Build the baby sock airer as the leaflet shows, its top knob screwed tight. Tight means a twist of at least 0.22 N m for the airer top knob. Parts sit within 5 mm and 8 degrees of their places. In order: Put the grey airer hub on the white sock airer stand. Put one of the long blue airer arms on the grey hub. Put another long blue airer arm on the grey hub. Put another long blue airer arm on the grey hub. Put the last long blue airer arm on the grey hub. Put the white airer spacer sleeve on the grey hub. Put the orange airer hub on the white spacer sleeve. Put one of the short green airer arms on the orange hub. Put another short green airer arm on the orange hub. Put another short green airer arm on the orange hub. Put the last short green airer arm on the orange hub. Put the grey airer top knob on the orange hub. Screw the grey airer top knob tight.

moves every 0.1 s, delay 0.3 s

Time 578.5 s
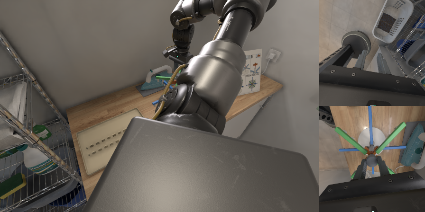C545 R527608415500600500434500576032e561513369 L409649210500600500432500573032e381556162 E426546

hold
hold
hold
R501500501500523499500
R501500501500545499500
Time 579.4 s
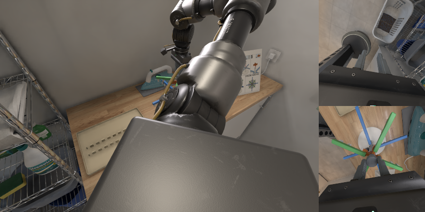C545 R527608415500600500478500598032e562515369 L409649210500600500432500573032e381556162 E426546

R501500501501559500500
R501500501500559499500e498497500
R502500501500558499500
R502500501500558499500e501501500
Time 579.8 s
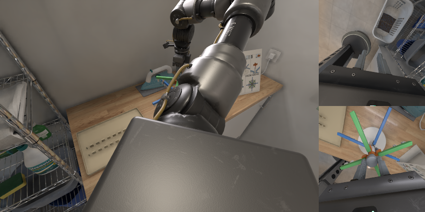C545 R527608415500600500556500583032e563517370 L409649210500600500431500573032e381556162 E426546

R502500501501558500500e500498499
R502500501501558500500
R502500501500558499500e500500500
R502500500500558499500e499500501
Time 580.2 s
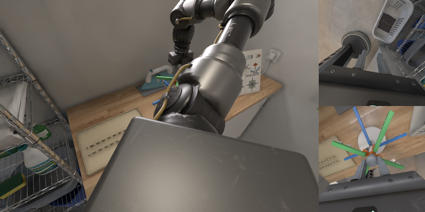C545 R528608415500600500599500516032e563517370 L409650210500600500432500573032e381556162 E426546

R502500501500558499500
R502500501500559499500e499498500
R502500500500559499500
R502500500500558499500e499497499
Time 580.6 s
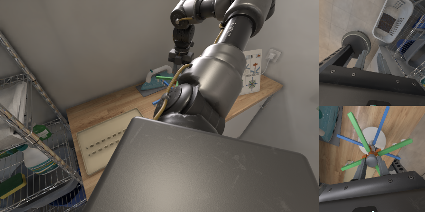C545 R528608415500600500580500440032e564518370 L409650210500600500432500573032e381556162 E426546

R502500500500558499500
R502500500500558500500e500500500
R502500500500558500500e498497500
R502500500500558500500
